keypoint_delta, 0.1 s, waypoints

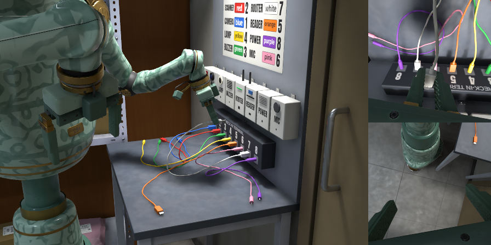R -176 229 627, -12 93 34, 72 -16 68, 110. L 97 372 1218, 36 93 4, -8 -1 100, 16. Base. Camera 1394, 0 30 95, 100 2 0

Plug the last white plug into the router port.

R500500501501501498500501499 L527474533493500502499500535 B500500500
